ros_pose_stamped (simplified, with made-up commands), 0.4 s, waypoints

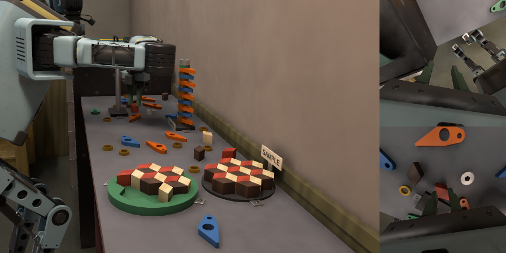R 412 -200 41, 0 0 -100, 40 -92 0, 26. L 326 140 200, 0 1 -100, -87 -49 -1, 43. Base. Camera -400 -1413 401, 65 70 -30, 75 -66 5
right_pose: {position: {x: 0.4120, y: -0.1996, z: 0.0407}, orientation: {x: -0.979, y: -0.202, z: -0.002, w: 0.002}}
right_gripper: {position: 0.0262}
left_pose: {position: {x: 0.3260, y: 0.1398, z: 0.2005}, orientation: {x: -0.864, y: 0.503, z: 0.000, w: 0.003}}
left_gripper: {position: 0.0431}
base: {forward: 0.0000, left: 0.0000, turn_left: 0.000}

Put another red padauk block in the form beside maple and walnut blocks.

right_pose: {position: {x: 0.4102, y: -0.2331, z: 0.0909}, orientation: {x: -0.980, y: -0.198, z: -0.003, w: 0.003}}
right_gripper: {position: 0.0231}
left_pose: {position: {x: 0.3259, y: 0.1399, z: 0.2005}, orientation: {x: -0.864, y: 0.503, z: 0.000, w: 0.003}}
base: {forward: 0.0003, left: 0.0004, turn_left: 0.001}
